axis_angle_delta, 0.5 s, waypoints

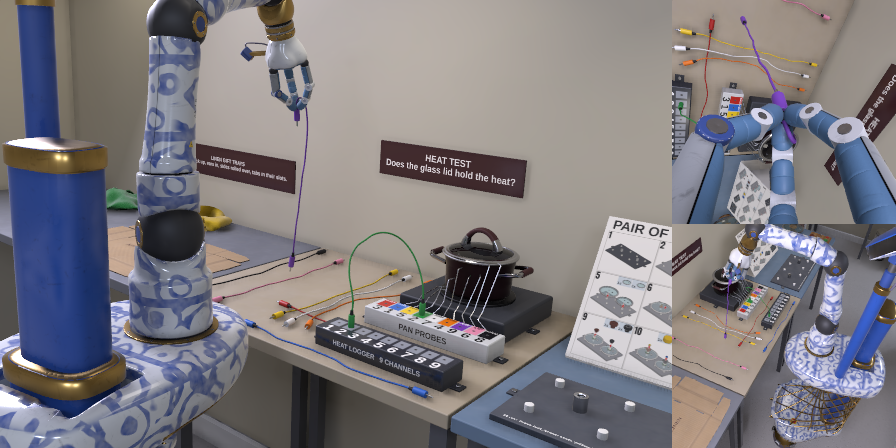R 512 48 458, 38 -2 -93, 87 -35 36, 2, tips 0 -10 147, 7 5 148, -9 3 147. Base. Camera -822 -814 590, 84 48 -24, 50 -87 4

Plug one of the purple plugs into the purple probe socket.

position: 0.0 0.0 0.0; gripper: 0.0; thumb: 0.0 0.7 -0.4; index: -0.4 -0.6 -0.3; middle: 0.4 -0.4 -0.2
base: 0.0 0.0 0.0
